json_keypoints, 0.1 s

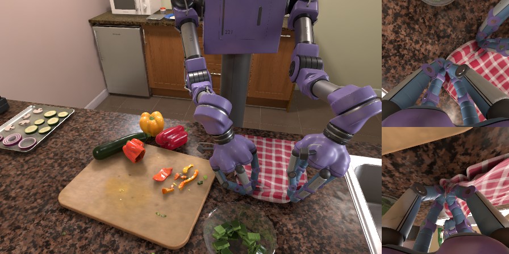R 743 -57 24, 20 40 -89, -22 91 36, 4, tips 0 -14 179, 11 2 178, 1 9 180, -9 0 181. L 796 61 66, 16 -36 -92, -23 -92 32, 0, tips 0 7 181, 12 0 184, 1 -8 183, -14 4 181. Camera 1240 -206 618, -81 -2 -59, -1 100 -2
{"right": {"points": [719.5, -105.2, 130.9, 745.6, -67.6, 19.3, 740.3, -46.2, 27.9], "thumb": [0.0, -14.1, 178.7], "index": [11.3, 2.0, 178.3], "middle": [0.6, 9.2, 180.3], "ring": [-8.9, 0.5, 181.2]}, "left": {"points": [777.0, 104.1, 176.3, 793.3, 51.8, 69.1, 797.9, 70.2, 62.6], "thumb": [0.0, 6.7, 181.4], "index": [11.8, 0.0, 183.9], "middle": [0.9, -8.1, 183.0], "ring": [-13.6, 4.0, 180.7]}}

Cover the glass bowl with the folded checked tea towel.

{"right": {"points": [719.5, -105.2, 137.7, 745.2, -65.9, 26.8, 740.8, -47.8, 34.0], "thumb": [0.0, 15.5, 157.1], "index": [-30.4, 0.0, 143.6], "middle": [-0.2, -34.8, 141.0], "ring": [39.2, 0.2, 141.2]}, "left": {"points": [777.1, 104.2, 176.3, 793.4, 52.0, 69.0, 798.0, 70.4, 62.6], "thumb": [0.0, -12.9, 169.7], "index": [-19.1, 0.2, 165.8], "middle": [-0.3, 20.7, 165.6], "ring": [12.6, -0.5, 164.6]}}
